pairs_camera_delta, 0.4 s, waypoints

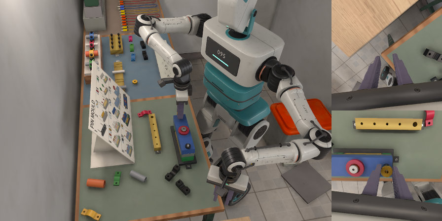R 65 12 1339, 0 69 73, -3 -73 69, 28. L 206 327 1095, 0 69 73, -94 -26 24, 31. Base. Camera 1110, 0 -69 -73

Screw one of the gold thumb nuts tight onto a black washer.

R: position x=+0 y=+3 z=+0 rotation rx=+0.0 ry=+34.0 rz=+36.1 grip=-28 | L: position x=+0 y=+0 z=+0 rotation rx=+0.1 ry=+0.0 rz=-0.1 | base forward=+0 left=+0 turn_left=+0.0
